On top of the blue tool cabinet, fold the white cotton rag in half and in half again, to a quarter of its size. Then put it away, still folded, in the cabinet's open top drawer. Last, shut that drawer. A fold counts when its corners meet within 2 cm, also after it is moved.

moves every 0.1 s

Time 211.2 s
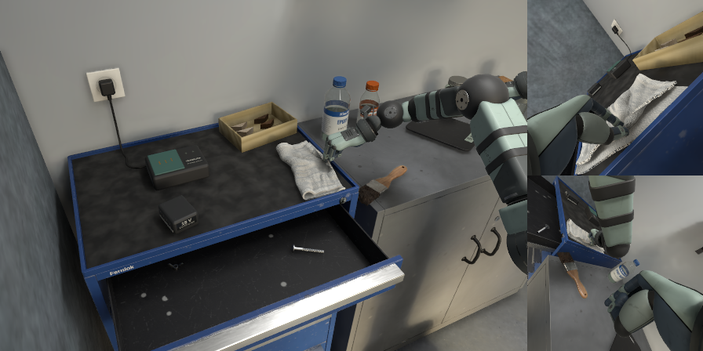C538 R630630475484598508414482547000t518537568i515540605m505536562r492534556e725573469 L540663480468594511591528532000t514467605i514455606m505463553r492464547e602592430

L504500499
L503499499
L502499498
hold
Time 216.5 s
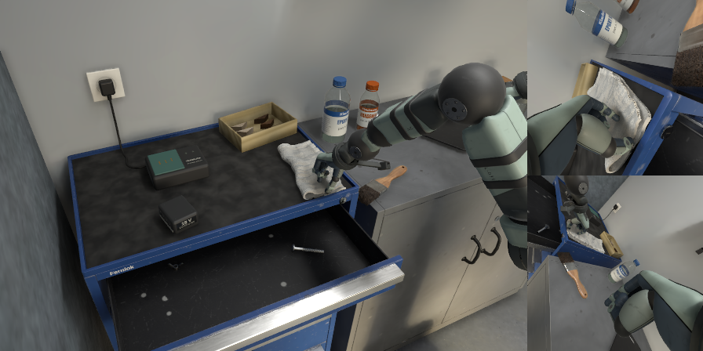C538 R629630475485598508414483547000t518537568i515540605m505536562r492534556e725573469 L534666457474596492531501405021t513484604i513438605m505464562r492466555e574570389

hold
L501504498499500500500
hold
Lt500499500i500502500
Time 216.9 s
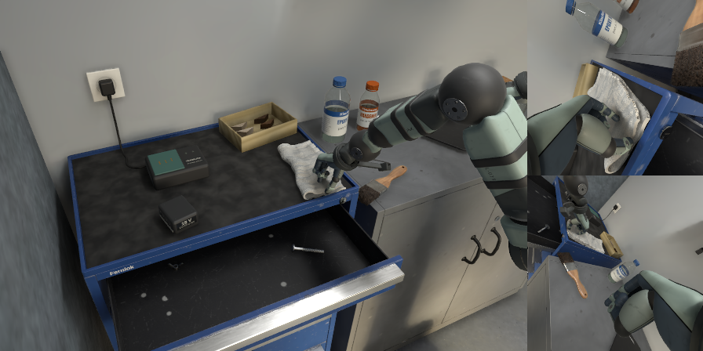C538 R630630475484598508414482547000t518537568i515540605m505536562r492534556e725573469 L534666457473596492531501405020t512484604i512438605m505464562r492466555e574570390

L500504500t500496500i500505500
L499504501
L499504501t501496500i501505500
L499504501t501496500i501505500
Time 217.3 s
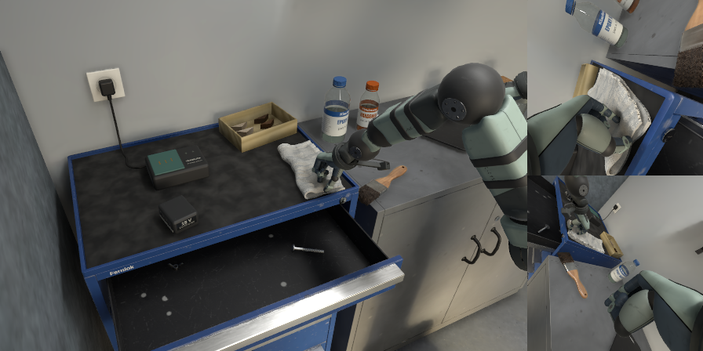C538 R630630475484598508414482547000t518537568i515540605m505536562r492534556e725573469 L534666458473596492531501405015t512481604i512442605m505464562r492466555e574570391

L500504501t501496500i501505500
L500504501t501496500i501504500
L500504501t501496500i501504500
L500504501t500496500i500504500
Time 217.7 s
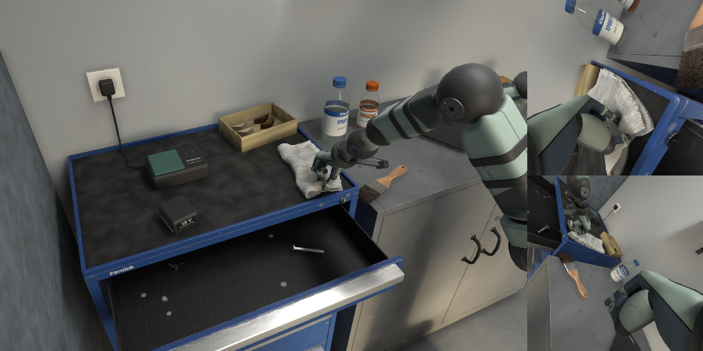C538 R630630475484598508414482547000t518537568i515540605m505536562r492534556e725573469 L533666459473596492531501405009t512477604i513447605m505464562r492466555e574570392

L500504501t500496500
L500504501t500495500i500503500
L500504501t501495500i500503501
L500504501t501494500i500503501
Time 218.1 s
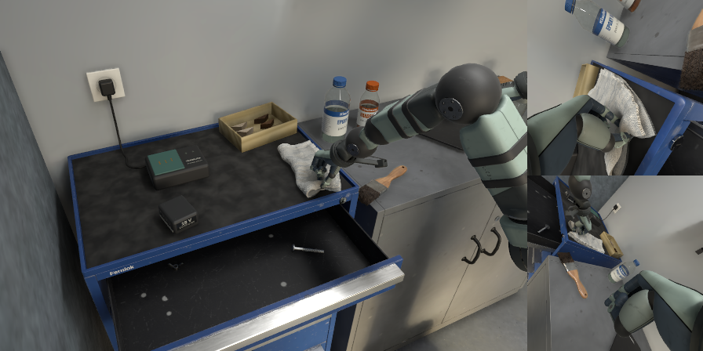C538 R630630475484598508414482547000t518537568i515540605m505536562r492534556e725573469 L533666460473596492531501405005t511475605i513452605m505464562r492466555e574571392

Lt501493499i500504500
Lt501497499i501505499
Li501506499
Lt502494499i501502500
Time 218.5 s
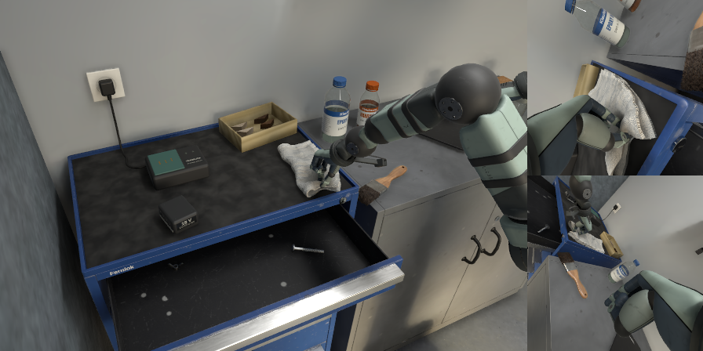C538 R630630475484598508414482547000t518537568i515540605m505536562r492534556e725573469 L533666461473596492531501405004t511475605i514455606m505464562r492466555e574571393

L501503499498500499500t503482495i502512495m500500499r500500499
L500493501495499498500t504470489i504523488m500500497r500500497
L498483504491497497500t506464483i507529482
L497477507488496496500t505464483i506529482m500500497
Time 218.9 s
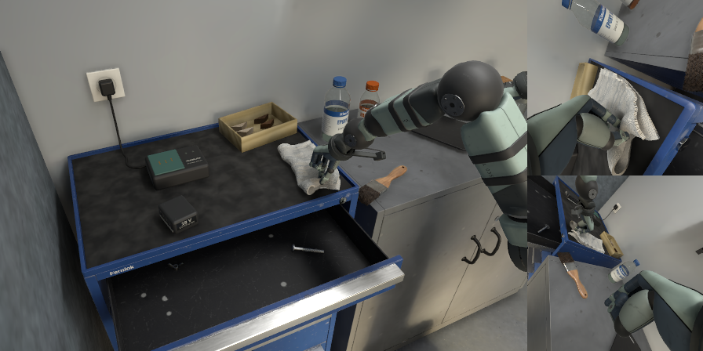C538 R629631475485598508414483547000t518537568i515540605m505536562r492534556e725573469 L532663461476596485533493406000t511472605i514457605m505464560r492466553e576570395

L497477510486496496500m500500497r500500498
L496480515485496496500r500500498
L494484520486496495500m500500497r500500498
L493488524488496496500r500500498
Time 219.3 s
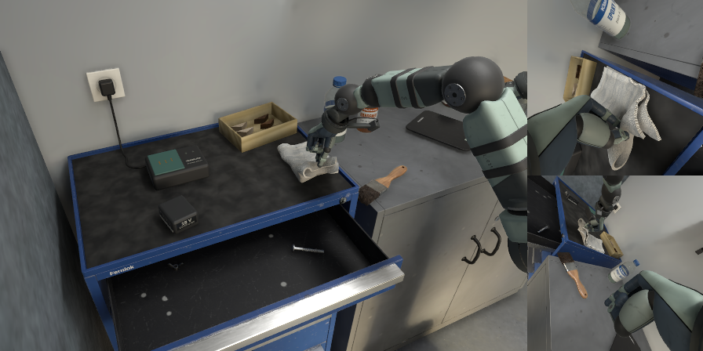C538 R630630475485598508414482547000t518537568i515540605m505536562r492534556e725573469 L531655466483592466537474411000t511472605i514457605m505464557r492466551e581574406

L492491526490497497500m500500498r500500498
L492495527494498499500m500500498r500499498
L492498527m500499498
L492501527501501500500r500499499
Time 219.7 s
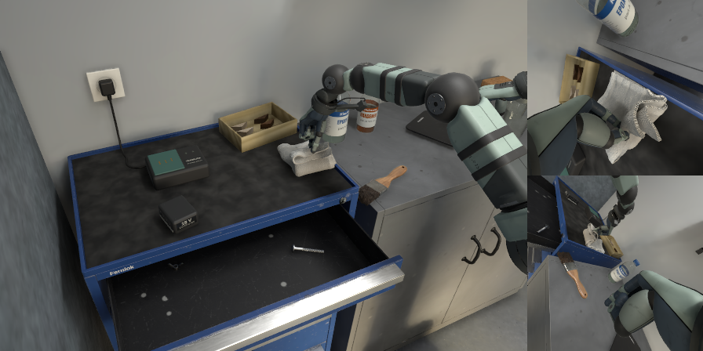C538 R629631475485598508414483547000t518537568i515540605m505536562r492534556e725573469 L527653479488588454539462416000t511472605i514457605m505463554r492465548e582588420

L492503524503501501500m500499499r500499499
L495502515
L499500504r500499499
hold
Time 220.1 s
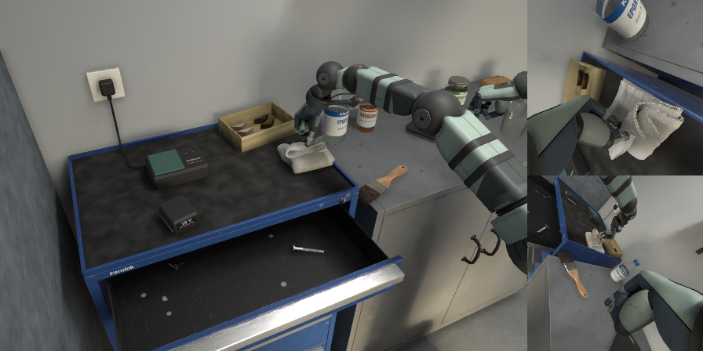C538 R629631475485598508414483547000t518537568i515540605m505536562r492534556e725573469 L524654487487589456539464415000t511472605i514457605m505462553r492464547e580597425

hold
hold
hold
R500500499
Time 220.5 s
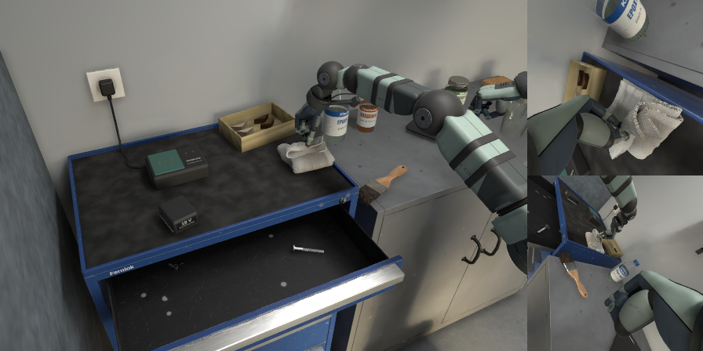C538 R630630475484598508414482547000t518537568i515540605m505536562r492534556e725573469 L524654486487589456539464415000t511472605i514457605m505462553r492464547e580597425

L500500498
hold
hold
hold
L500503503507499502500
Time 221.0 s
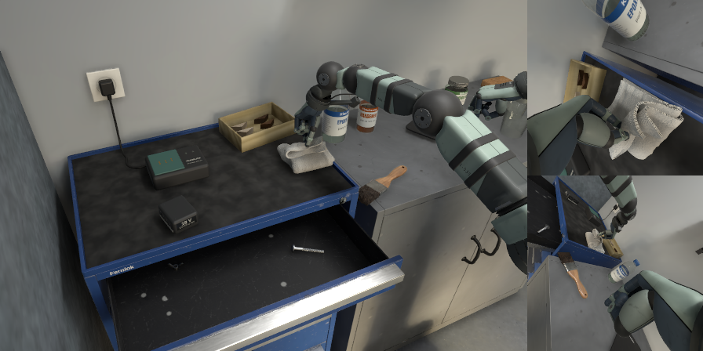C538 R630631475485598508414482547000t518537568i515540605m505536562r492534556e725573469 L524654487487590457539465415000t511472605i514457605m505462553r492464547e580597425

L499507508513497505500
L500508510514497505500
L499508510511498504500
L497509510508498503500
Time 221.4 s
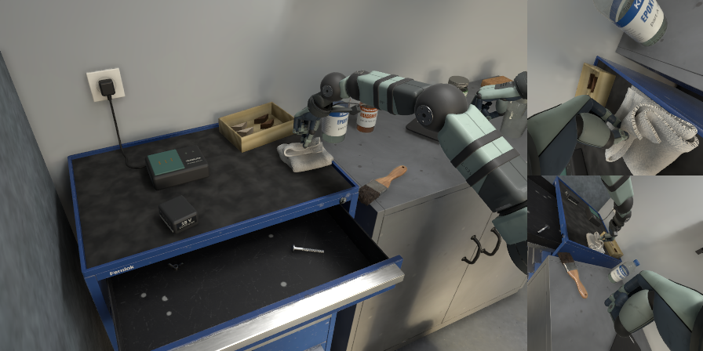C538 R630630475485598508414482547000t518537568i515540605m505536562r492534556e725573469 L523658492482595473544484412000t511471605i514457606m505462553r492464547e579593421

L497510510504499502500
L498507506502500501500t506466483
L500502501
hold
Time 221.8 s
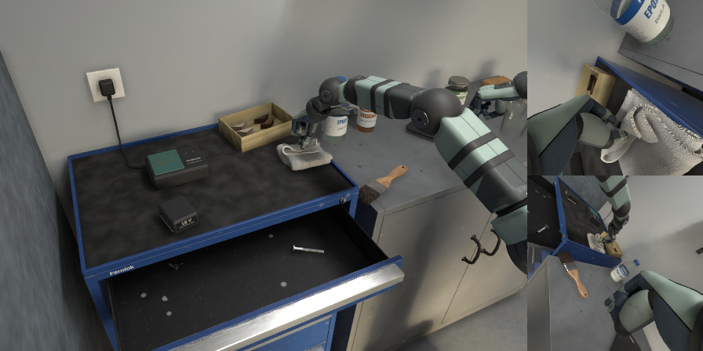C538 R629631475485598508414483547000t518537568i515540605m505536562r492534556e725573469 L522660495481595476545486412000t511471605i514456606m505462553r492464547e579595423

hold
hold
hold
Lt505470486i505527485r500500501
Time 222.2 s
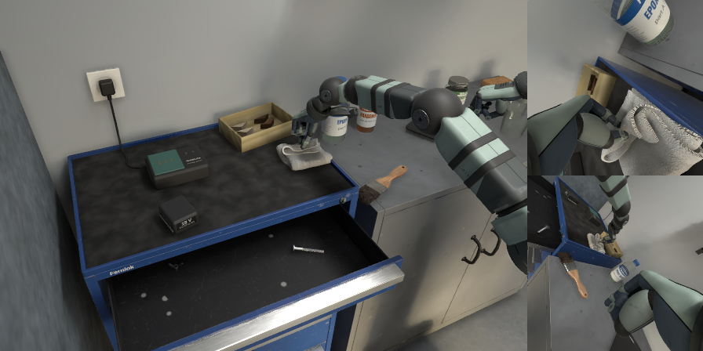C538 R630631475485598508414482547000t518537568i515540605m505536562r492534556e725573469 L522660494481595476545487412000t511471605i514456606m505462553r492464547e579595423

L501498499t503488495i501508496m500501504r500501504
L501497499t502511500i499484501m500502507r500502506
L501494498501500499500t502519500i499477500m500500505r500500505
L500488498505500495500t502520500i499475499m500500503r500501505
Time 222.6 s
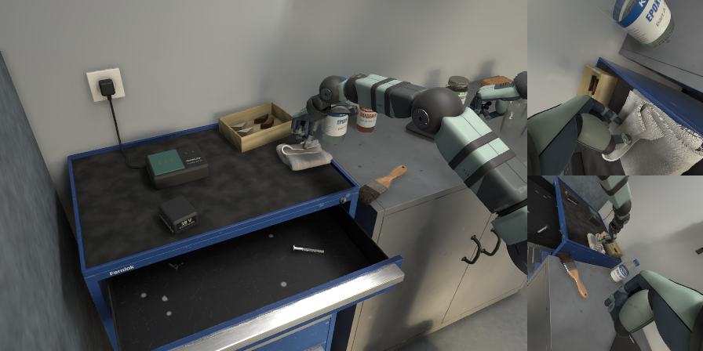C538 R630631475485598508414482547000t518537568i515540605m505536562r492534556e725573469 L522659495482595476545487412013t512479605i513444606m505464559r492465552e579595422

L499483497508500491500t501512499i500486498m500500502
L500483493509501490500t500504499i500496499m500500503
L503486489509501490500m500500503
L506488485508500491500
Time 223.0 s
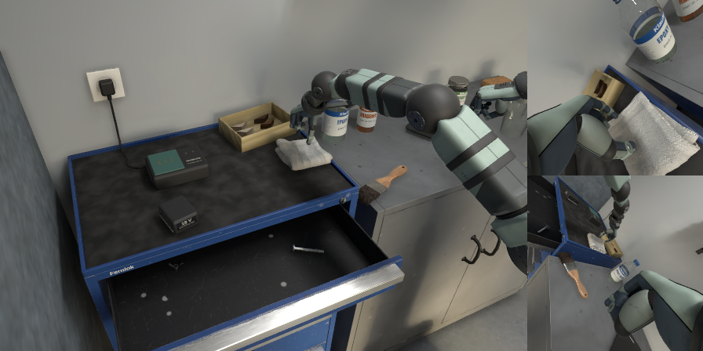C538 R629631475485598508414483547000t518537568i515540605m505536562r492534556e725573469 L523652492497599490543493410030t513490604i513431605m505464562r492466555e573589414

L508491484507500492500t500499500
L506495489
hold
hold
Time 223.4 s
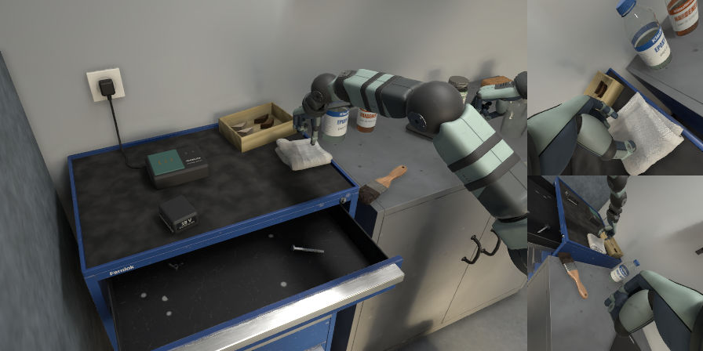C538 R629630475485598508414482547000t518537568i515540605m505536562r492534556e725573469 L525650489502600495542495410029t513489604i513432605m505464562r492466555e570584407

L501500500500500500500
L501501499
L501508498501502500500
L500516499501504500500
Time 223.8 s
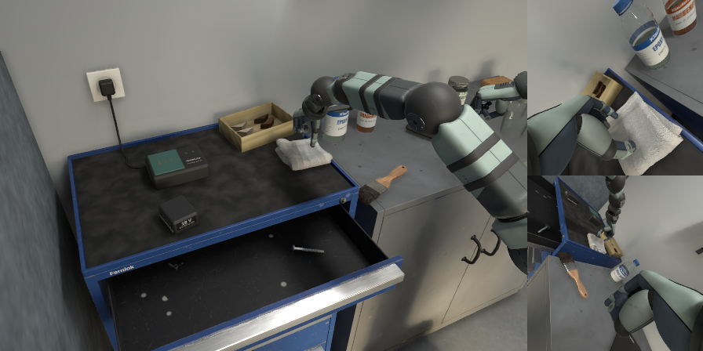C538 R630631475485598508414482547000t518537568i515540605m505536562r492534556e725573469 L525653489502600495540495409029t513489604i513432605m505464562r492466555e569585407

L500519500500504500500
L500520500500504500500
L501518500500503500500
L501516499500502500500
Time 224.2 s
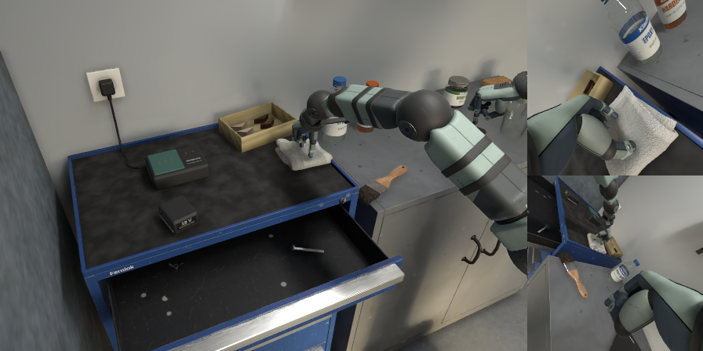C538 R629631475485598508414483547000t518537568i515540605m505536562r492534556e725573469 L525662489502600495536495407029t513489604i513432605m505464562r492466555e567589408

L501513499
L501512499
L501508499
Li500500501
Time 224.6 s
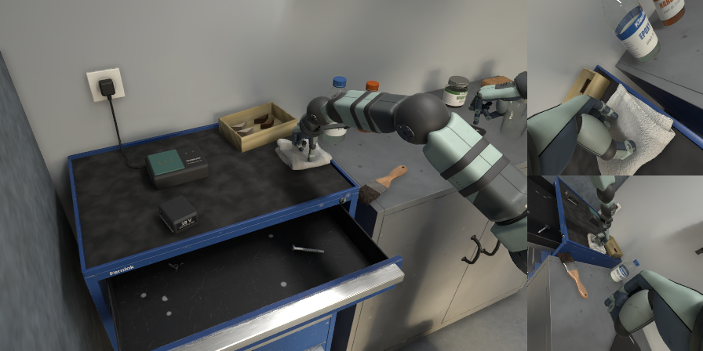C538 R630630474484598508414482547000t518537568i515540605m505536562r492534556e725573469 L525665489501600496535496407029t513489604i513432605m505464562r492466555e566591409

hold
Lt500501501
Lt500498500i500501500
Lt500495500i500505500
hold
Lt500495500i500505500
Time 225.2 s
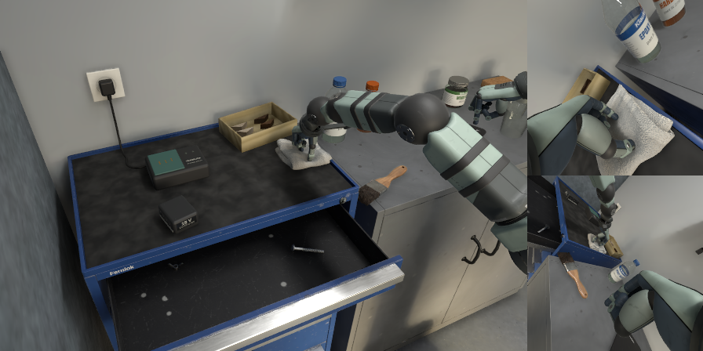C538 R630631475484598508414482547000t518537568i515540605m505536562r492534556e725573469 L525665490501600496535496407025t513487604i512435605m505464562r492466555e566591409

Li500505500
Lt500496500i501506500
Lt500496500
Lt500496500i501506500
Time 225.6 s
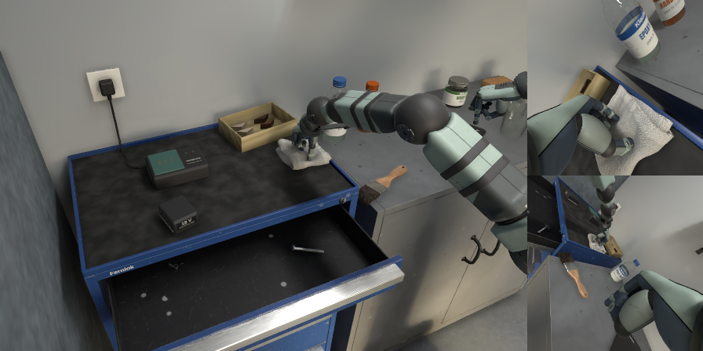C538 R630631475485598508414482547000t518537568i515540605m505536562r492534556e725573469 L525664490501600496535496407021t513484605i512438605m505464562r492466555e566591409

Lt500495500i500506500
Li500506500
Lt500495500i500507500
Lt500495500i501507500
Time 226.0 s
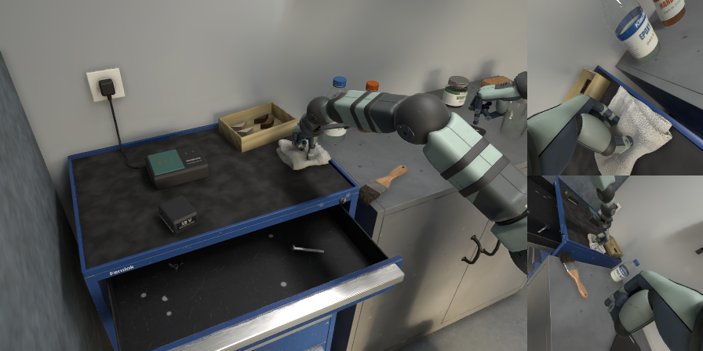C538 R630630475484598508414482547000t518537568i515540605m505536562r492534556e725573469 L525664490501600496535496407016t512481605i512442606m505464562r492466555e566591409

Lt500494500i501508500
Lt500494499i501509499
Lt500493499
Li500503499
Lt500494499i501509498
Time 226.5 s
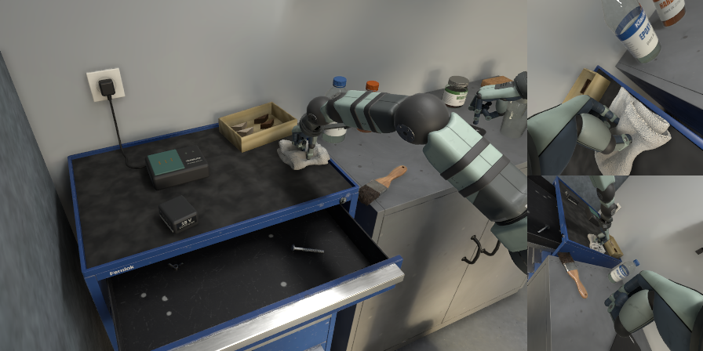C538 R630630475484598508414482547000t518537568i515540605m505536562r492534556e725573469 L525664490501600496535496407011t513479605i512446606m505464562r492466555e566591409

Lt502482495i504521493m500500498r500500498
Lt503472489i506530486m500500497
Lt503469486i506531483r500500497
Lm500500497
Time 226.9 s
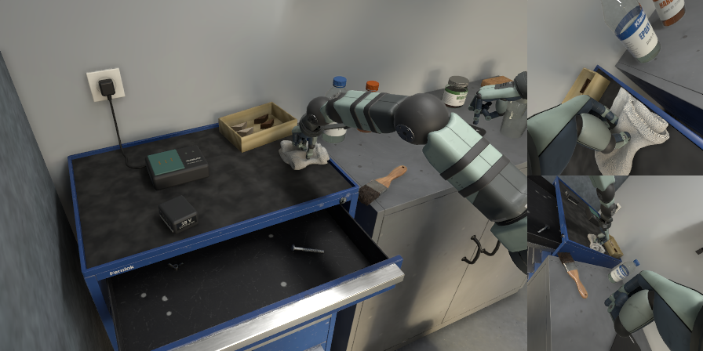C538 R630630475484598508414482547000t518537568i515540605m505536562r492534556e725573469 L525665490501600496535496407005t513475604i513452605m505463559r492466552e566591409

Lt503471487r500500498
Li506529484m500500497r500500498
Lt503471487r500500498
Lt503470487i506530484m500500497r500500498
L500501497r500500498
L499490493500496500500i506531483m500500498r500500498
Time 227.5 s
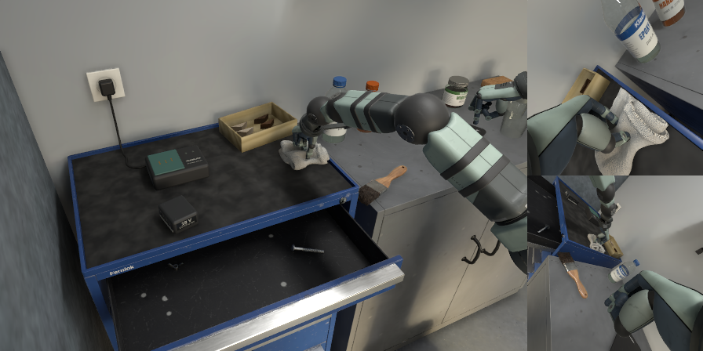C538 R630630475484598508414482547000t518537568i515540605m505536562r492534556e725573469 L525664490501600496535496406004t513474604i513452606m506463555r492466550e566591409

L498477489501492501500t503469486m500500498r500499498
L497469486502490502500m500499498
L496469483502489503500i506531482
L492476477502487503500r500499499e503482482
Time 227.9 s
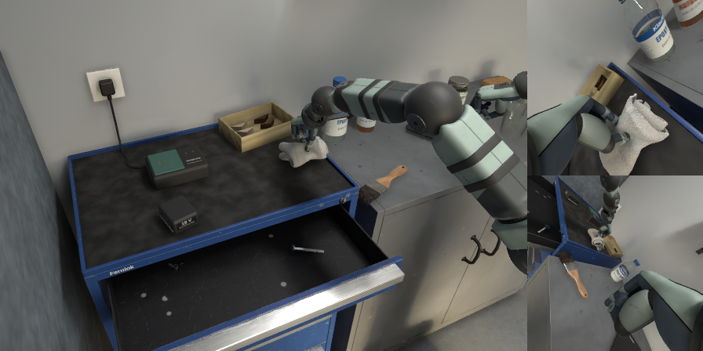C538 R629630475485598508414483547000t518537568i515540605m505536562r492534556e725573469 L523654484499600498548499412005t512475604i514453606m506462553r492465548e569582403

L490484473502486503500
L493492481502491502500t505468486
hold
Li506532482
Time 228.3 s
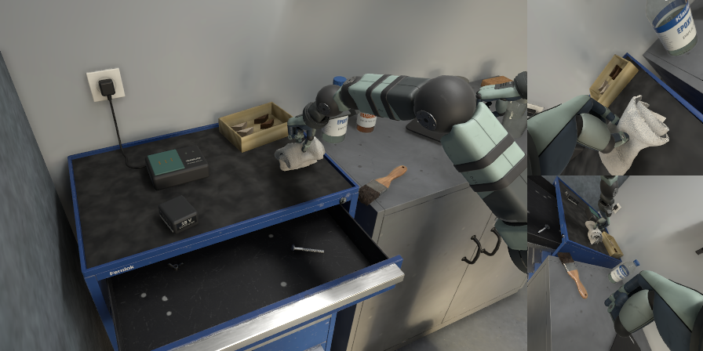C538 R629630474485598508414482547000t518537568i515540605m505536562r492534556e725573469 L520649477497600501559502419004t511474604i514452606m506462553r492464547e569577397

hold
Lt506468485
Li507533481
Lt506467485
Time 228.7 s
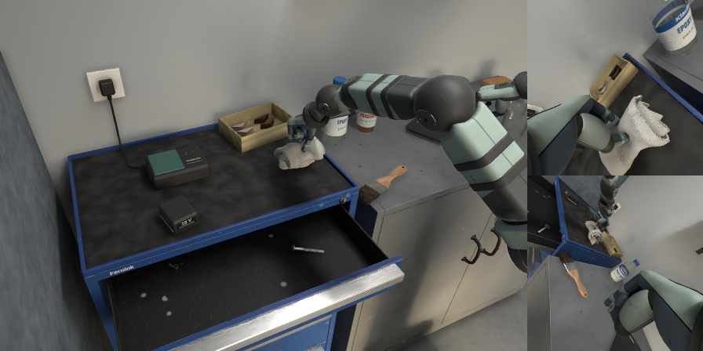C538 R629631475485598508414483547000t518537568i515540605m505536562r492534556e725573469 L520650477496600500559502419004t510474604i514453606m506462553r492464547e569577397

L502498500
hold
hold
hold
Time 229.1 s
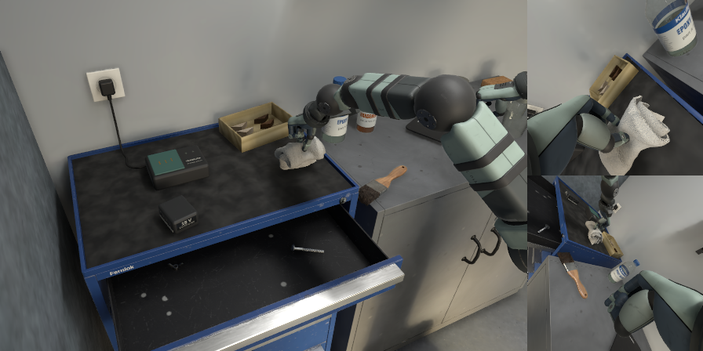C538 R629631475485598508414482547000t518537568i515540605m505536562r492534556e725573469 L520649477496600500559502419005t510475605i513453606m506462553r492464547e569577397

hold
hold
hold
hold
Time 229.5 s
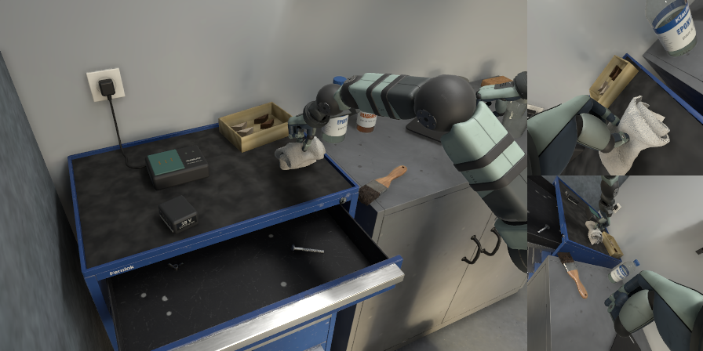C538 R629631475485598508414483547000t518537568i515540605m505536562r492534556e725573469 L520649477496600500559502419005t510475605i513453606m506462553r492464547e569577397

L497491489501492502500
L493484479503485503500
L489483470504482504500
L486487465503482504500
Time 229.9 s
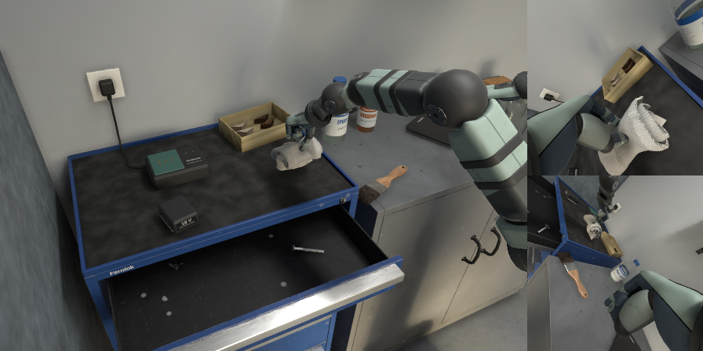C538 R629631475485598508414483547000t518537568i515540605m505536562r492534556e725573469 L517644470492600503572508431004t509474604i513453606m506462553r492464547e571573392

L482492461503482504500
L478497456503482504500
L477499454503482504500
L477499453503482504500t509467485
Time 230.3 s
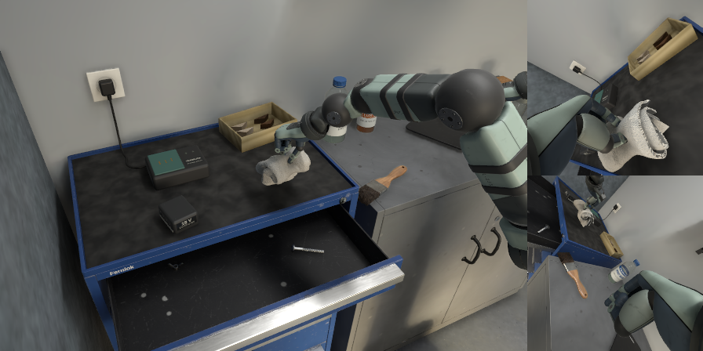C538 R629631475485598508414483547000t518537568i515540605m505536562r492534556e725573469 L508642452485599505587515454003t507474604i514454606m506462553r492464547e571569383

L477498453503482504500
L478498453503482504500
L478499453503482504500
L477499453503482504500e493503483
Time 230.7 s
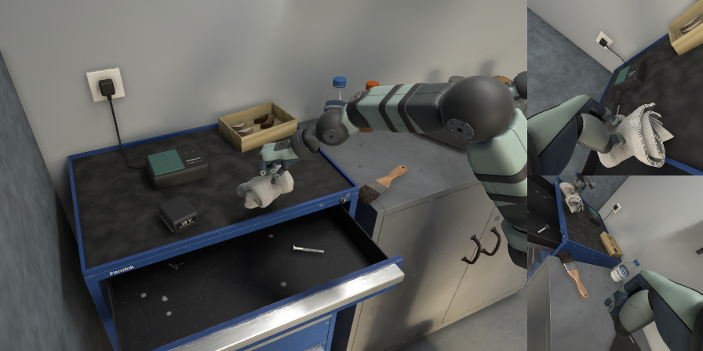C538 R629630475485598508414482547000t518537568i515540605m505536562r492534556e725573469 L498642434479598505595521476002t505473604i514455606m506462553r492464547e570568375

L477499453503483504500
L477499453504482504500
L478500455504482504500
L480502457503482504500
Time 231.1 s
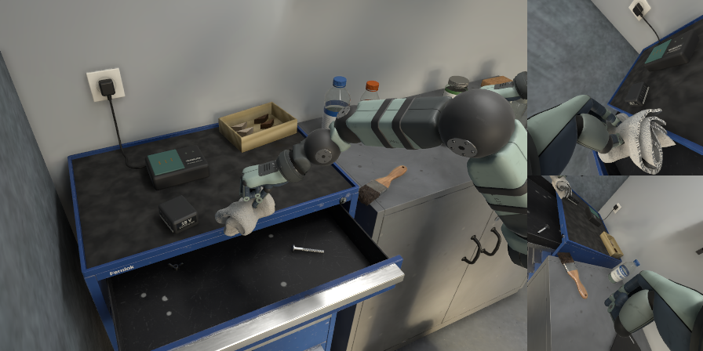C538 R629630474485598508414483547000t518537568i515540605m505536562r492534556e725573469 L486642411472596504596528507000t503472603i514456606m506462553r492464547e567570368

L486511463503483504500
L492520468502484504500t513469486i506530482
L499530475502485504500
L503536481502486504500
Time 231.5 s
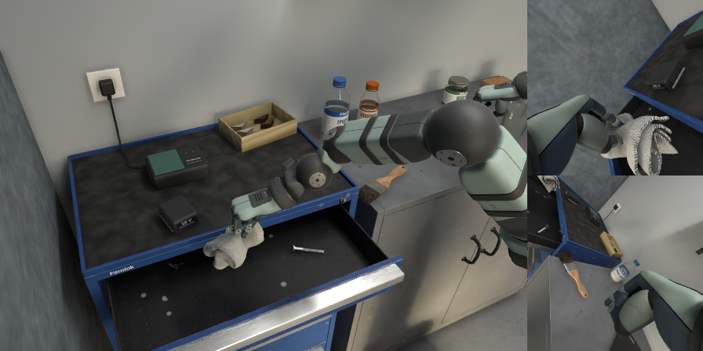C538 R629630474485598508414483547000t518537568i515540605m505536562r492534556e725573469 L482650397466594500590532530000t501471603i515458605m506462553r492464547e563574369

L506540486502488503500
L507539491502492502500t515469487
L509536497501495501500
L511533502i506528482
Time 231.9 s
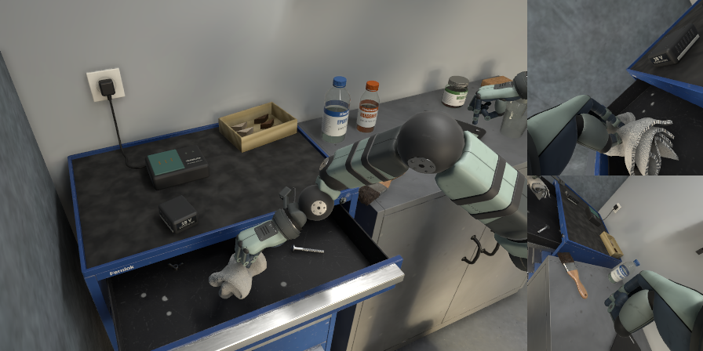C538 R629631475485598508414483547000t518537568i515540605m505536562r492534556e725573469 L483666393463593498584534543000t500470602i515459605m506462553r492464547e556582376

L515528505i506529482
L520522507
L523516510500501499500
L525512510t515469486
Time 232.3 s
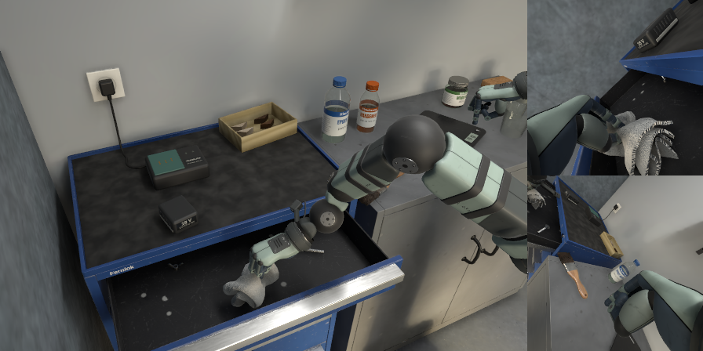C538 R629631475485598508414483547000t518537568i515540605m505536562r492534556e725573469 L491678396464593498584533543000t500470603i515459605m506462553r492464547e554587383

L526510510501500498500
L526509511501500498500e501504511
L525509511501500498500
L524509510501501497500
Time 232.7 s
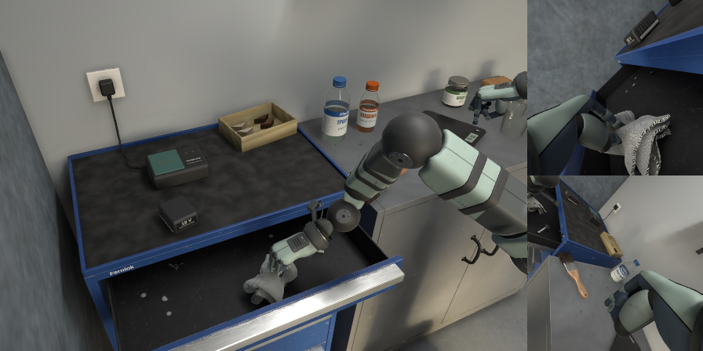C538 R629631475485598508414483547000t518537568i515540605m505536562r492534556e725573469 L502683401467594499585530544000t500470602i515459605m506462553r492464547e555589388

L523509509502501495500
L522509508503501494500
L520510508504501492500
L518511507504502490500
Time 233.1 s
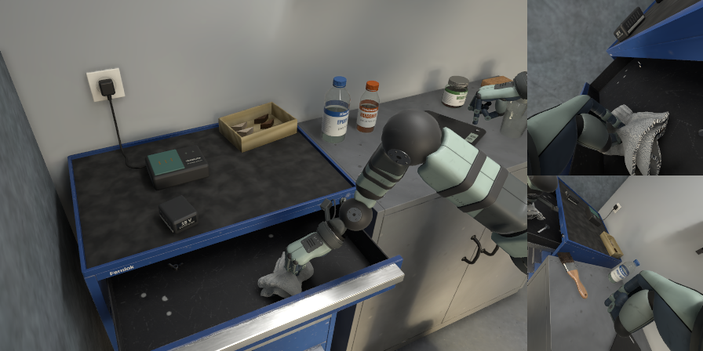C538 R629631475485598508414483547000t518537568i515540605m505536562r492534556e725573469 L512688405475597504588521543000t500470602i515459605m506462553r492464547e556589389

L517511507504502490500
L516511506504502490500i506529481
L513511505505502491500
L511510505505502492500t515469486
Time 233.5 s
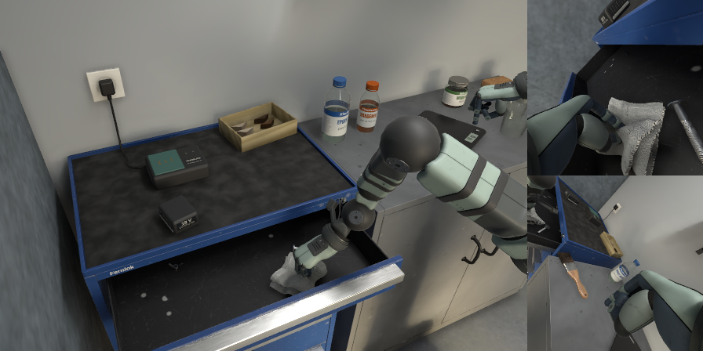C538 R629631475485598508414483547000t518537568i515540605m505536562r492534556e725573469 L518692408488599509590507542000t500470602i515460605m506462553r492464547e554589385

L507506503503501495500
L503503500t515469486
L502503500500500499500
hold
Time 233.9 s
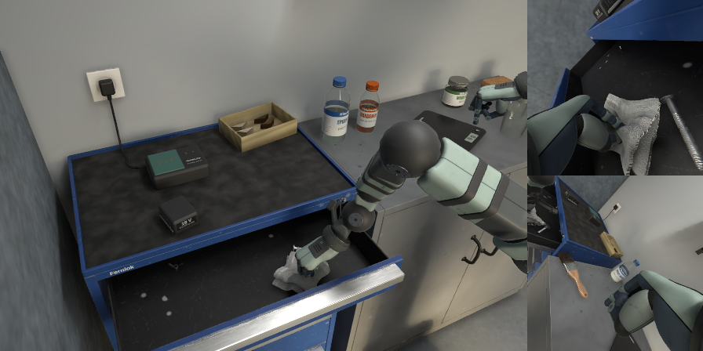C538 R630630475484598508414482547000t518537568i515540605m505536562r492534556e725573469 L520694409494599513591500541000t500469602i515460605m506462553r492464547e553590383

L501502499i506528482
L500501499t514480493i503517490m500500502r500500502
L499500498t512501501i499492501m500500505r500501504
L498500498t512517502i498477501m500501508r500501506
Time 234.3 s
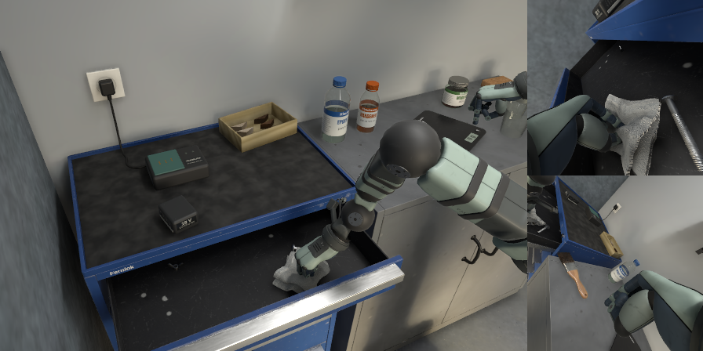C538 R629631475485598508414482547000t518537568i515540605m505536562r492534556e725573469 L520694409494599513591500541000t500470603i515460605m506462554r492464548e553589382

L498500498t513519502i497474500r500500505
L498500497t514518501i498474499m500500504r500501505
L497500497t509512499i499482498
L497500498t505508499i499489499m500500501
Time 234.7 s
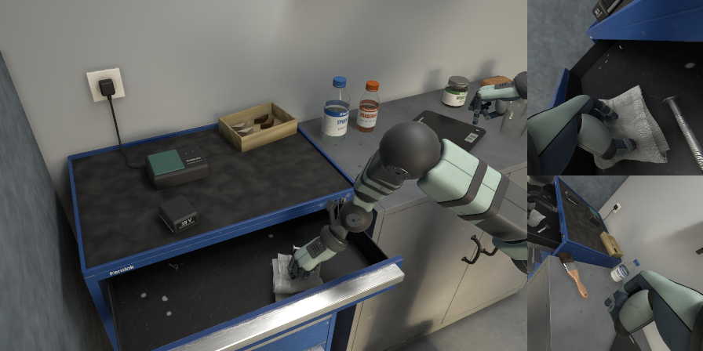C538 R629631475485598508414483547000t518537568i515540605m505536562r492534556e725573469 L519694409494599513591500541030t515489604i513431604m506463562r492466555e553589381

L498499498
L498499498t497493500i500505501
L498499498t497480499i502518500m500500498r500500498
L498499498t499470494i503528496m500500497
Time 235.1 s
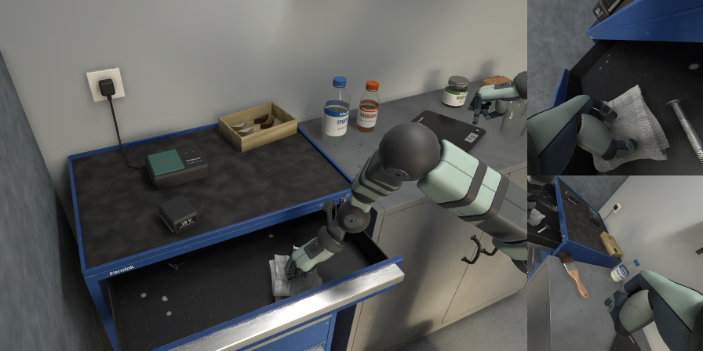C538 R629631475485598508414483547000t518537568i515540605m505536562r492534556e725573469 L517694408494599513591500541025t515485604i513433605m506463562r492466555e552590380

Lt500471492i503528493r500500497
L499498499t500484496i501515497m500500497
L498497499t500493499i501506499r500500498
L499492499t500496500i501504500m500500497r500500498
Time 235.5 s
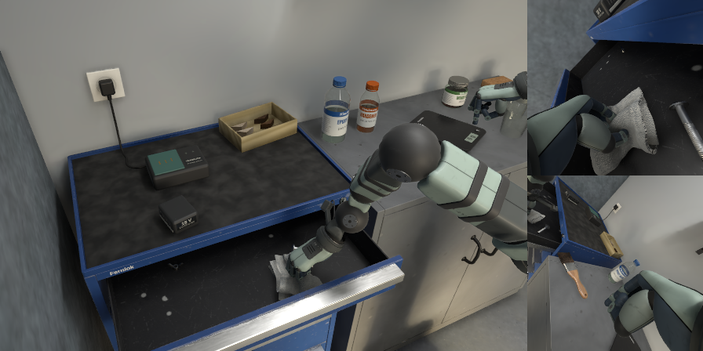C538 R629631475485598508414483547000t518537568i515540605m505536562r492534556e725573469 L516693408494599513591500541004t514471603i513447604m506463558r492466552e552589380

L501486499t499497500i500503500r500500498
L502480499t499498500i499501500m500500497r500500498
L504477498t499499500r500499498
L507474497i500501500m499500500r500499499
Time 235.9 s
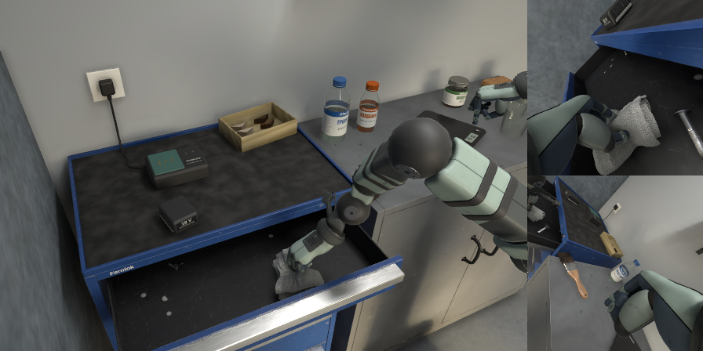C538 R629631475485598508414483547000t518537568i515540605m505536562r492534556e725573469 L516686407494599513591500541006t513473604i513445605m506463555r492466550e555584376

L510471497t500499500i500501500m500500502r500499501e510484487
L512468496t500500501i501500500m500500503r500500502e512483485
L513468496m500500503r500500503e514483486
L508480497i500501500m500500503
